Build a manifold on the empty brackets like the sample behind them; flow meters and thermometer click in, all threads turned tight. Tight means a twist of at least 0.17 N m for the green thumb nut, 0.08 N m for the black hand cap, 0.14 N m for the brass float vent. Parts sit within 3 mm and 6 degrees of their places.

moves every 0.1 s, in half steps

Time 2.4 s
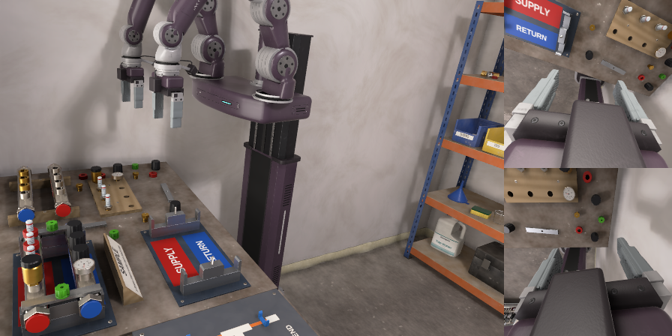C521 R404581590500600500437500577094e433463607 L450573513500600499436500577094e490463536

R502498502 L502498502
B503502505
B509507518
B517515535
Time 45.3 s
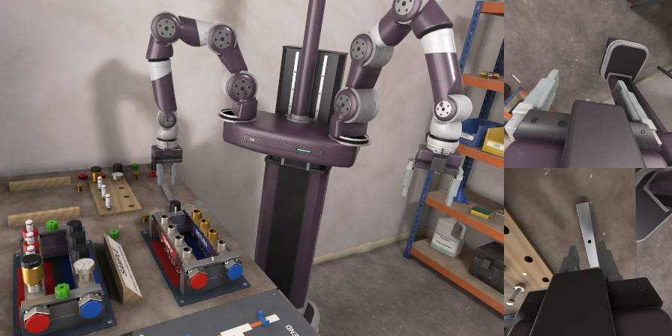C521 R443639555500600500592500539034e441512554 L625595470500600500407500535094e603482506

hold
R502508502
R502518502498500500500
R502530504
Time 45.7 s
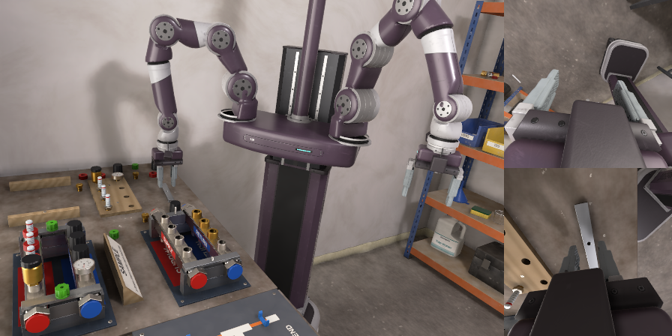C521 R443641555500600500592500539034e440514554 L625595470500600500407500535094e603482506

R504538504
R502532502
R502520500
R502508500
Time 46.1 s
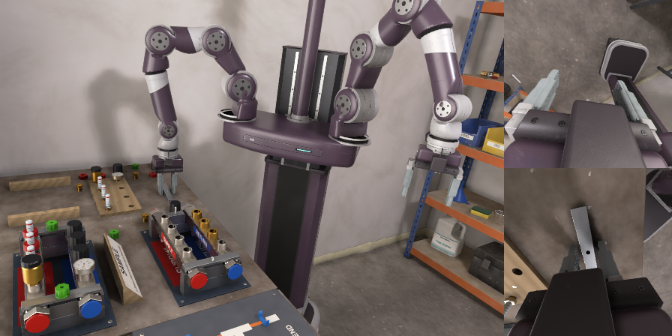C521 R444648555500600500592500539034e437521554 L624595470500600500407501535094e603482506

hold
hold
R500498502500500502466
hold
hold
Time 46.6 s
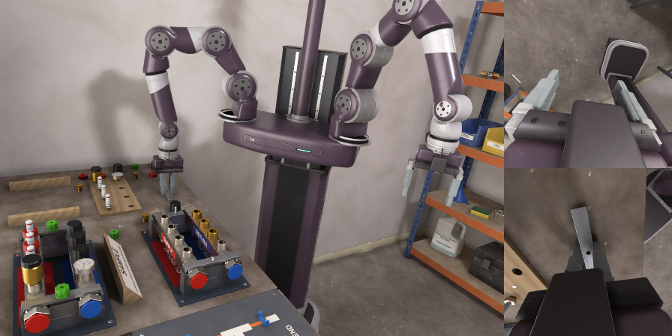C521 R444648555499600500592501539019e437522554 L625595470500600500407500535094e603482506

hold
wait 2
R500486498496498498500
R501470492494492499500
R510456473496466500500
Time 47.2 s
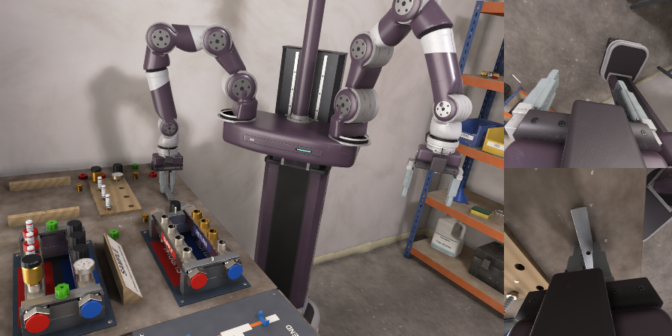C521 R444645554500600497591501542019e438518555 L624595470501600500407501535094e603482506

R518446448500436500500
R525448421500416500500
R532456403498406500500
R535462397498404500500
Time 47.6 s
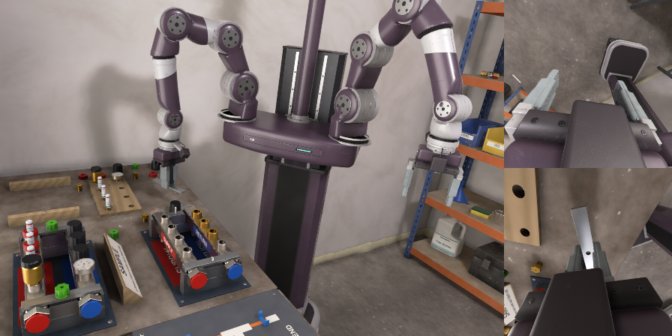C521 R448634538501600498553502585019e449507540 L625595470501600500406501535094e603482506

R533464397500408500500
R533464401502426504500
R531464399505440506500
R533464399504448504500
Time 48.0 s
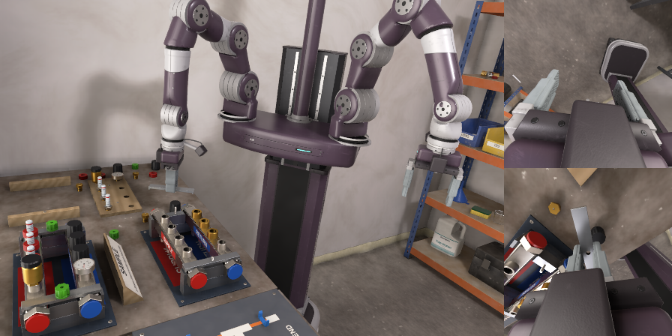C521 R455625516498600501498499600019e464500525 L625595470501600500407501535094e602482506

R535468397502450502500
R530480407500446500500
R525494423498442498500
R516510454498460496500
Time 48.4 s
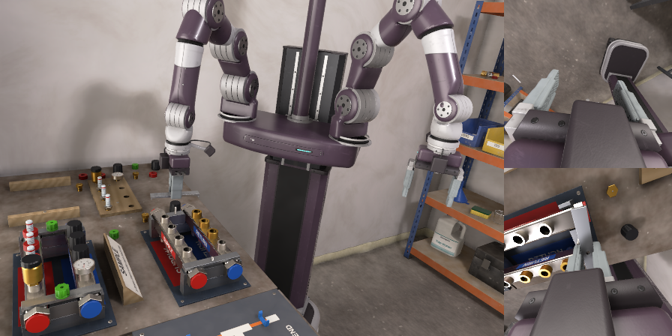C521 R461621496497600501458497591019e473498514 L625595470500600500407500535094e603482506

R506522481495484494500
R500516496
R498504500
hold
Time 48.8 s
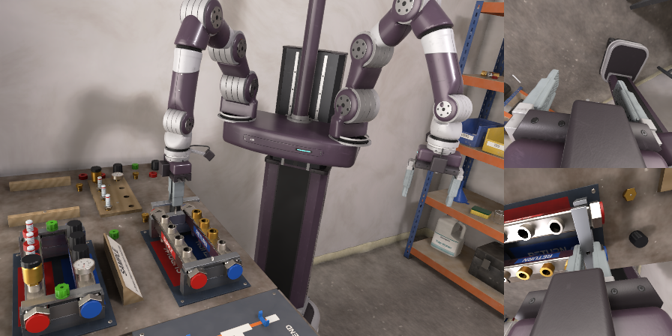C521 R462624493499600499452500588019e472501512 L625595470500600500407500535094e603482506

hold
R500506502500498500500
R500514502
R500520502
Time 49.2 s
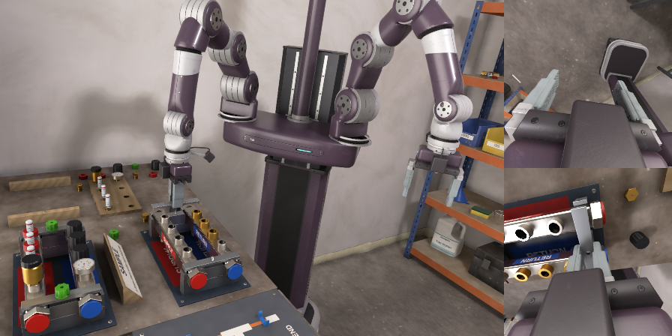C521 R462626493499600500451500587019e471502511 L625595470500600500406500535094e603482506

R500522502
R500522502
R500516502
R500508504
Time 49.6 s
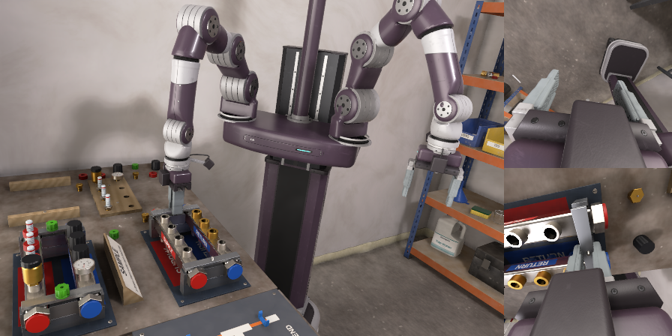C521 R462631493499600499451500587019e470506508 L625595470500600500407500535094e603482506

hold
R500500502500500500500
hold
hold
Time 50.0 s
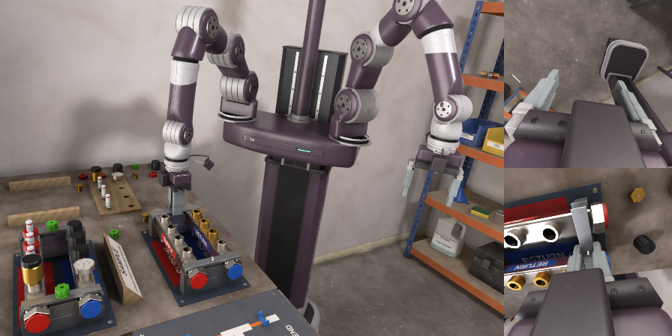C521 R462631493500600500451500587019e470507508 L625595470500600500407500535094e603482506

R500500502500500500512
hold
hold
hold
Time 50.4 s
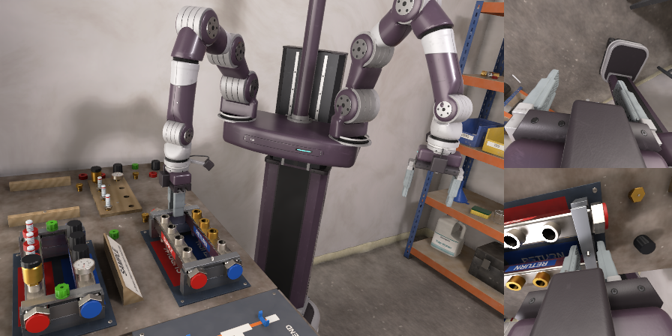C521 R462631493500600500451500587031e470507508 L625595470500600500407500535094e603482506

R500494502
R498482502
R494468501500494500500
R475456494500468500500
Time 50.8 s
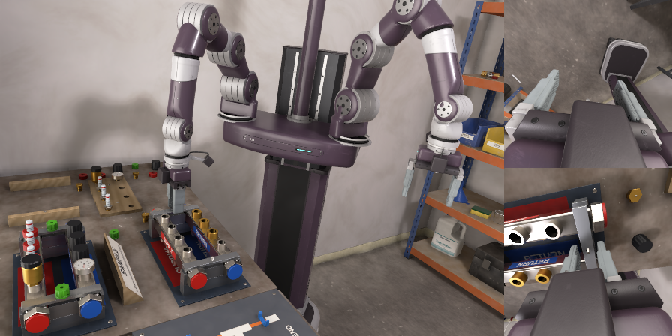C521 R461628493500600500449500586031e470504510 L625595470500600500407500535094e603482506

R453454486500440500503
R434476480500418500500
R424502477500406502500
R420514477500402502500
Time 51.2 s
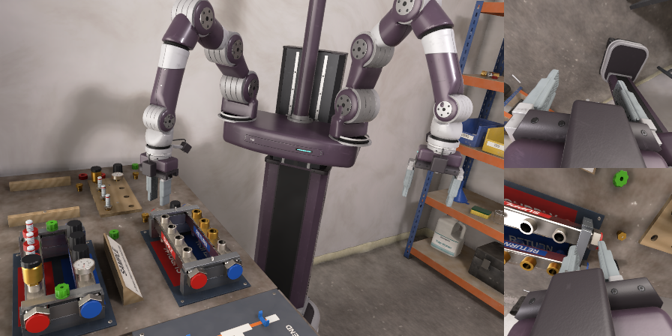C521 R448623488500600500411500545034e464503514 L625595470500600500407500535094e603482506

R421516475500400502503
R421516475500400502500
R424520477500402502500
R430536480498412502500
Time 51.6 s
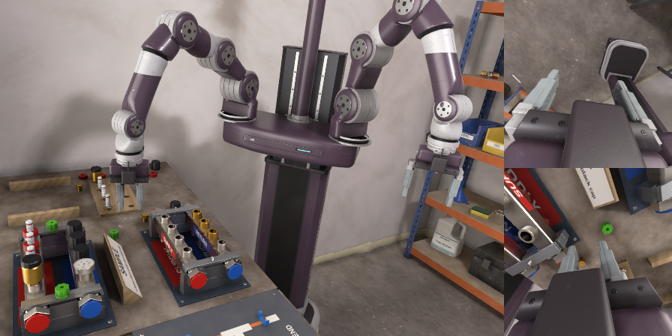C521 R431627483500600500404500472037e455512513 L625595470500600500407500535094e603482506

R442554483498428502500
R465552489498454502500
R488540497500482502500
R498522502
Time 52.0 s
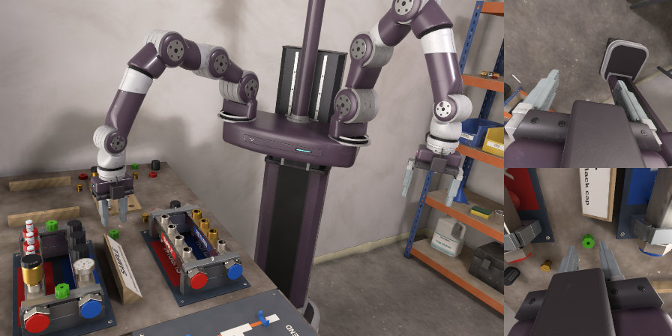C521 R422637480500600500420500440037e449523510 L624595470500600500407501535094e603482506

hold
hold
hold
R500508502
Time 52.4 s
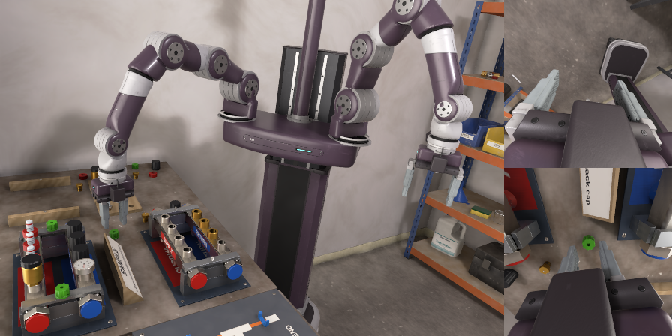C521 R422638480500600500420500440037e449524510 L625595470500600500406500535094e603482506

R498516502498502500500
R498528504498504500500
R499536506
R498530504500502500500
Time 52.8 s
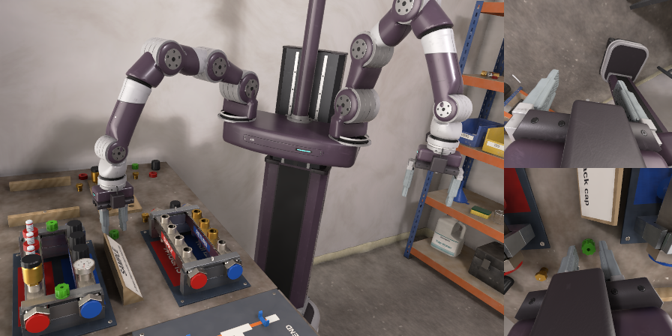C521 R422644481500600499419500441037e448529509 L625595470500600500407500535094e603482506

R500520502
hold
R500500502
R500498502
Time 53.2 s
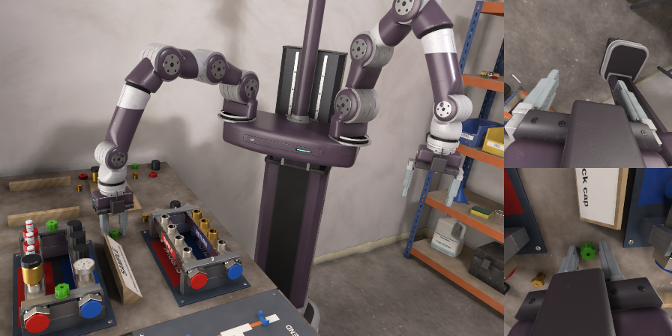C521 R422647481500600500419500442037e447531509 L625595470500600500407500535094e603482506

R500498502500500500482
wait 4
R500498502500500500496
hold
hold
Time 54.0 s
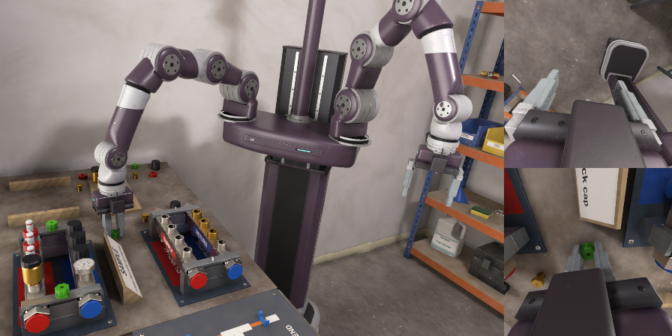C521 R422647481500600500419500442022e447531509 L625595470500600500407500535094e603482506

R502482500
R504462500500498500500
R515434493500488500500
R531414483500474500500
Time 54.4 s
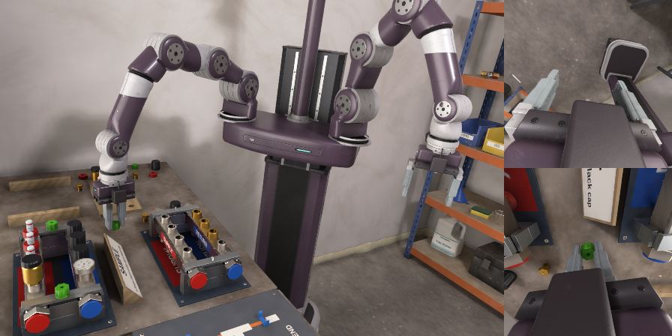C521 R424636479499600499423499436022e449524510 L624595470501600500406501535094e603482506

R559416467500450500500
R586432450500428500500
R601458443502414500500
R609474436502406500500
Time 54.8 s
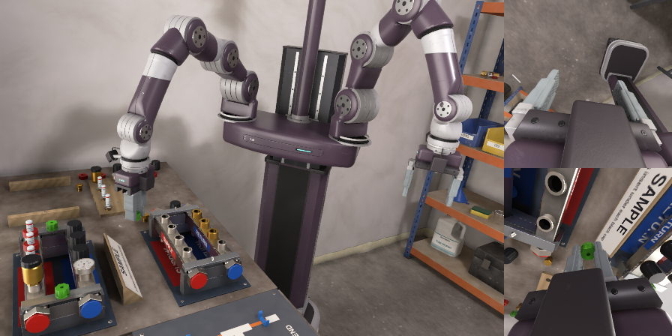C521 R442624468499600500468500405022e463513507 L625595470500600500406501535094e603482506

R609484436500406498500
R611484434500404498500
R611484436500406498500
R613484434500404498500
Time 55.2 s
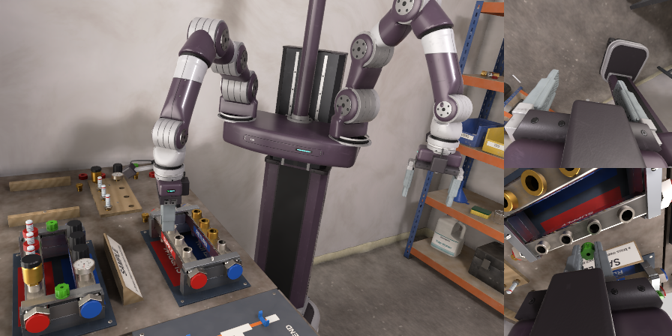C521 R466621454499600500538500407022e478513500 L625595470501600500407501535094e602482506

R613486434498404498500
R611488436498404498500
R603494441500412500500
R588504450500424500500
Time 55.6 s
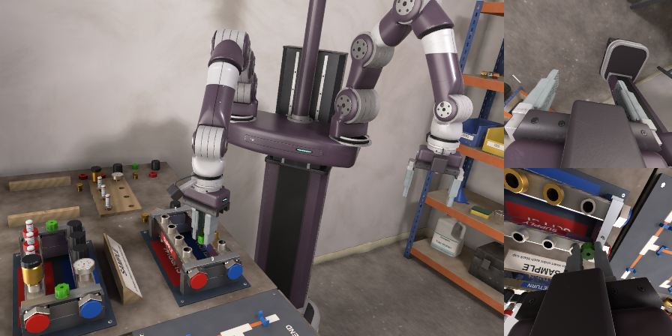C521 R489619440499600500587501451022e492518494 L625595470500600500407500535094e602482506

R555520469498452498500
R521530490498480498500
R504520500
hold
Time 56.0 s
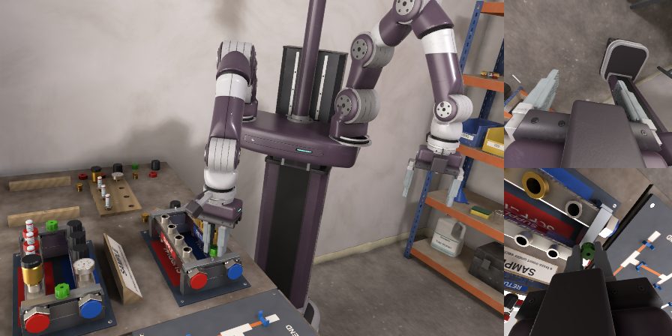C521 R493624436499600500594500465022e496524491 L625595470500600500407500535094e602482506

hold
hold
R496506502500492500500
R490512503500486500500
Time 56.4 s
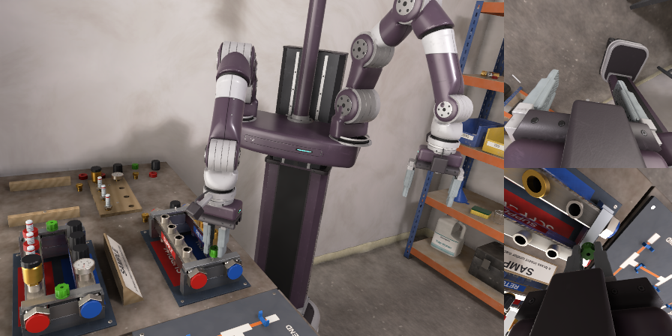C521 R493625437499600500595501469022e496524491 L625595470500600500406500535094e603482506

R492514503500490500500
R496514502
hold
R500502502
hold
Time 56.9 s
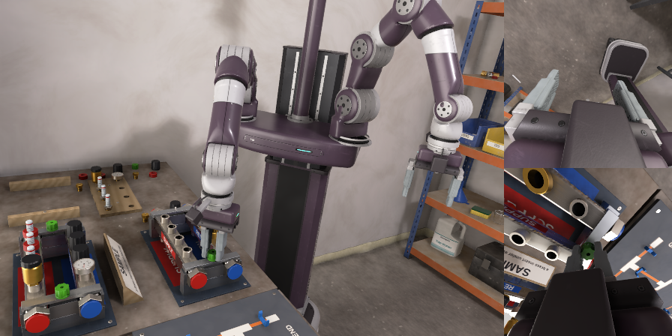C521 R492627437499600500596501472023e495526491 L625595470500600500407500535094e603482506

hold
R500502502500550498500
R500502502498600498500
R500502502498616498500
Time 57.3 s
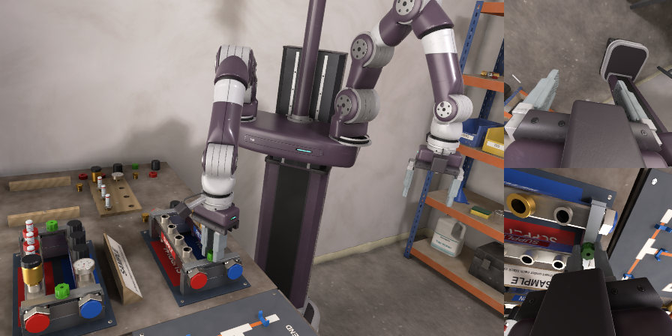C521 R492627437499600499572500431023e495526491 L625595470500600500407500535094e603482506

R500502502500616498500
R500502502500618498500
R500502502500618498500
R500502502500618498500
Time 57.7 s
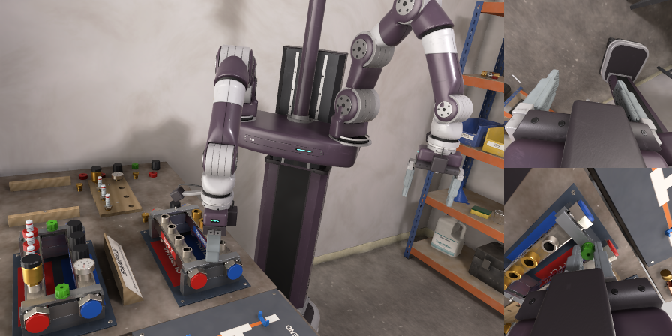C521 R492627437499600500493500400022e495527491 L625595470500600500407500535094e603482506

R500502502500618498500
R500502502500618498500
R500502502498616498500
R500502502498618498500
